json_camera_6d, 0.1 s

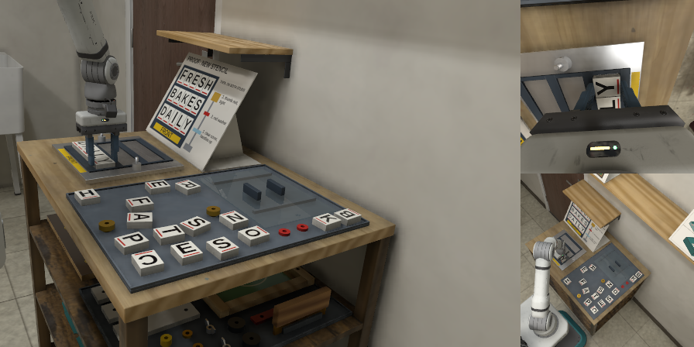R -398 -37 1150, -9 93 35, -79 14 -59, 47. Base. Camera 434, 9 -93 -35
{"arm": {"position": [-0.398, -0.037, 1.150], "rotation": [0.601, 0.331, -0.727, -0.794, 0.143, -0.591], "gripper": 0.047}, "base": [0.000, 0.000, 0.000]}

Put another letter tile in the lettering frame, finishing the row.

{"arm": {"position": [-0.398, -0.037, 1.150], "rotation": [0.601, 0.331, -0.727, -0.794, 0.144, -0.591], "gripper": 0.062}, "base": [0.000, 0.000, 0.000]}
